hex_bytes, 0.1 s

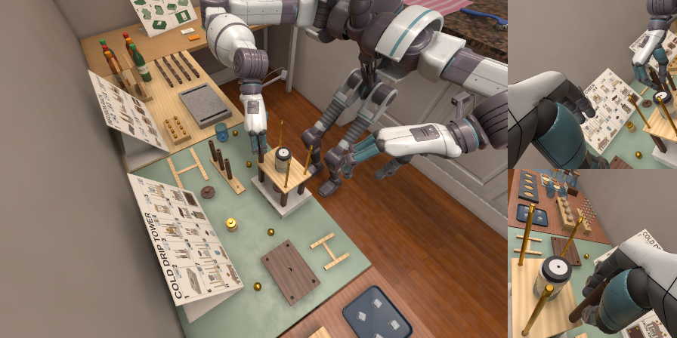R -3 609 525, 4 100 -6, -7 -6 -100, 10, tips 21 43 153, 34 77 155, 9 70 153. L 240 467 320, -34 94 -1, 94 34 1, 69, tips 21 -13 153, 29 -102 155, 5 -103 155. Base. Camera 861, -3 82 58, 100 4 0

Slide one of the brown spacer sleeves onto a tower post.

800800800800800800E6C8027F080280480E80480080D7FF8008008008008008006B6800800800800800800800800800800800800
